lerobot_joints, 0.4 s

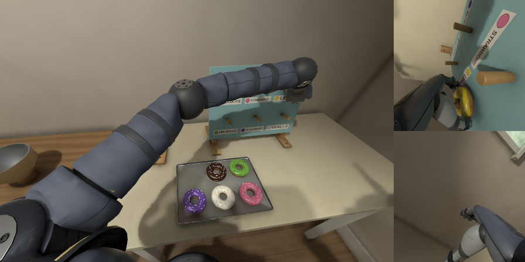R joints 49 68 -4 137 19 -102 138, 472 -429 472, 100 2 -1, 2 -100 -3, 96, tips 15 -12 123, 21 106 124, 4 106 125, -13 107 122, -28 104 102. L joints 98 -4 -87 50 58 -54 -112, 778 -101 294, 99 -11 0, 4 31 95, 70, tips 15 -2 124, 24 -87 126, 6 -88 125, -10 -41 63, -21 -40 57. Torso joints 595. Head 24 42. Camera 126 34 533, 68 30 -67, 41 -91 0
{"right_j1.pos": 49.4, "right_j2.pos": 67.6, "right_j3.pos": -4.0, "right_j4.pos": 136.9, "right_j5.pos": 19.4, "right_j6.pos": -102.2, "right_j7.pos": 138.0, "right_grip.pos": 100, "right_thumb_x.pos": 14.9, "right_thumb_y.pos": -12.0, "right_thumb_z.pos": 123.1, "right_index_x.pos": 21.1, "right_index_y.pos": 105.6, "right_index_z.pos": 124.2, "right_middle_x.pos": 3.9, "right_middle_y.pos": 106.3, "right_middle_z.pos": 125.3, "right_ring_x.pos": -12.5, "right_ring_y.pos": 106.7, "right_ring_z.pos": 121.6, "right_little_x.pos": -28.1, "right_little_y.pos": 104.4, "right_little_z.pos": 102.2, "left_j1.pos": 97.6, "left_j2.pos": -4.3, "left_j3.pos": -86.7, "left_j4.pos": 50.5, "left_j5.pos": 57.8, "left_j6.pos": -53.7, "left_j7.pos": -111.9, "left_grip.pos": 73, "left_thumb_x.pos": 14.8, "left_thumb_y.pos": -2.2, "left_thumb_z.pos": 124.2, "left_index_x.pos": 23.8, "left_index_y.pos": -86.8, "left_index_z.pos": 125.6, "left_middle_x.pos": 6.3, "left_middle_y.pos": -87.5, "left_middle_z.pos": 124.9, "left_ring_x.pos": -9.6, "left_ring_y.pos": -41.1, "left_ring_z.pos": 63.1, "left_little_x.pos": -21.3, "left_little_y.pos": -39.6, "left_little_z.pos": 57.2, "t1.pos": 595.0, "pan.pos": 24.0, "tilt.pos": 42.1}

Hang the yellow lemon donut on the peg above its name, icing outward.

{"right_j1.pos": 49.4, "right_j2.pos": 67.6, "right_j3.pos": -4.0, "right_j4.pos": 136.8, "right_j5.pos": 19.4, "right_j6.pos": -102.2, "right_j7.pos": 138.0, "right_grip.pos": 100, "right_thumb_x.pos": 14.9, "right_thumb_y.pos": -12.0, "right_thumb_z.pos": 123.1, "right_index_x.pos": 21.1, "right_index_y.pos": 105.6, "right_index_z.pos": 124.3, "right_middle_x.pos": 3.9, "right_middle_y.pos": 106.3, "right_middle_z.pos": 125.3, "right_ring_x.pos": -12.6, "right_ring_y.pos": 106.7, "right_ring_z.pos": 121.6, "right_little_x.pos": -28.2, "right_little_y.pos": 104.3, "right_little_z.pos": 102.2, "left_j1.pos": 97.5, "left_j2.pos": -4.4, "left_j3.pos": -86.7, "left_j4.pos": 50.3, "left_j5.pos": 57.8, "left_j6.pos": -53.7, "left_j7.pos": -111.9, "left_grip.pos": 75, "left_thumb_x.pos": 14.8, "left_thumb_y.pos": -0.5, "left_thumb_z.pos": 124.1, "left_index_x.pos": 23.8, "left_index_y.pos": -88.6, "left_index_z.pos": 126.2, "left_middle_x.pos": 6.3, "left_middle_y.pos": -89.4, "left_middle_z.pos": 124.9, "left_ring_x.pos": -9.6, "left_ring_y.pos": -40.6, "left_ring_z.pos": 63.5, "left_little_x.pos": -22.1, "left_little_y.pos": -39.6, "left_little_z.pos": 57.0, "t1.pos": 595.0, "pan.pos": 23.8, "tilt.pos": 42.1}
